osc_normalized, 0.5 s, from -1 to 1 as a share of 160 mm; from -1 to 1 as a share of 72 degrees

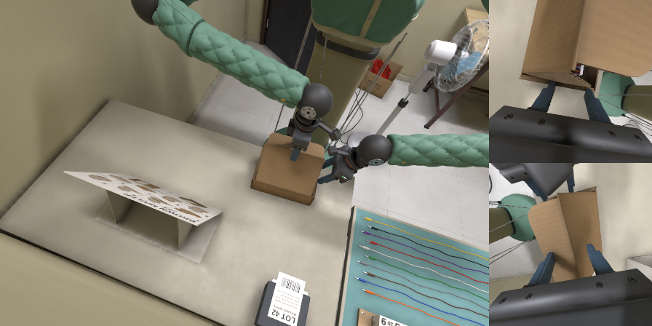R 589 10 987, -3 0 -100, 99 16 -3, 61. L 562 122 883, 7 -44 -90, -99 -15 0, 55. Base. Camera 1102 49 1641, -50 -20 -84, -45 89 5

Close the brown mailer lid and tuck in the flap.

[-0.008, 0.002, 0.005, 0.000, 0.000, 0.000, -0.10, -0.006, -0.006, -0.091, 0.000, 0.000, 0.000, 0.00, 0.000, 0.000, 0.000]
